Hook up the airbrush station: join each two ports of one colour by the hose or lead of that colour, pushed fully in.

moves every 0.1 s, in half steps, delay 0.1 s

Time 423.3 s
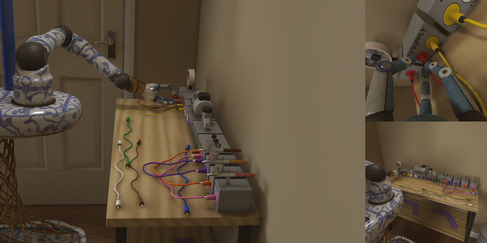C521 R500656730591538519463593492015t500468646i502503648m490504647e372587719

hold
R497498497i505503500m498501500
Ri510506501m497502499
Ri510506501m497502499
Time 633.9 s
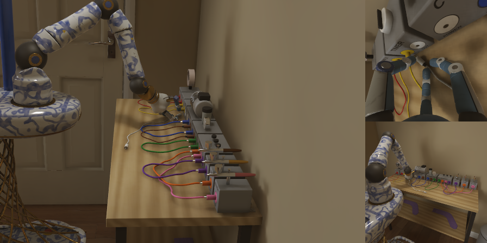C521 R503661695560564548450577460027t500468646i516508647m488508648e428548670

R486466491i495496499m501495498
R488468489
R494482490i496495498m503492497
R497494495m501498499
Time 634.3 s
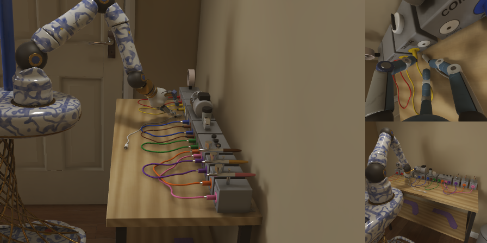C521 R501654694560564547450577460025t500468646i512508647m488507647e424542668

hold
hold
hold
R506514501500496500500
R513528507500494500500
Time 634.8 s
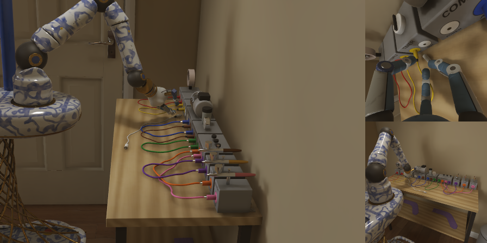C521 R501654693560564547449577460023t500468646i511507646m488506647e424541667

R511530506500494500500
R505526503
R502522500
R500518498
